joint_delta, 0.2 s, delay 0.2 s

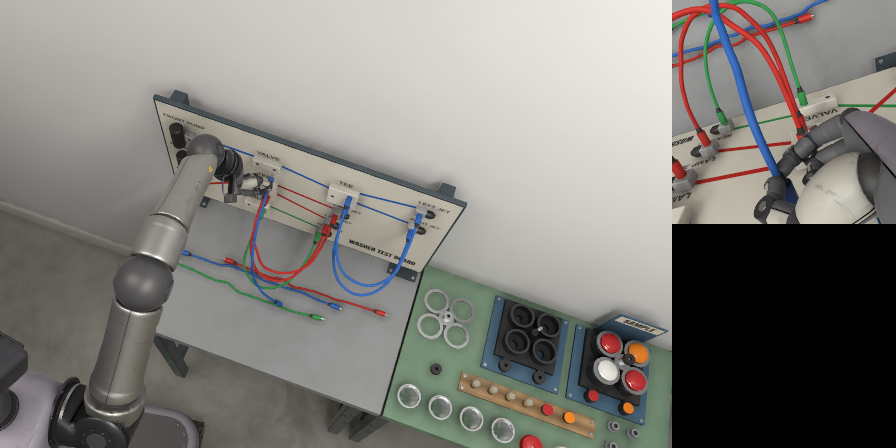R joints 142 9 -1 67 -37 -62 -90, 585 -346 329, 22 -89 -39, 7 41 -91, 0, tips 15 31 90, 15 47 92, 5 38 52, -9 36 47. Torso joints 844. Base. Camera -23 -455 1443, 45 -3 -89, 15 -98 11

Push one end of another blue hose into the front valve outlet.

R456500509430504463466500t499507496i501494496m500500500r500500500 B500500500
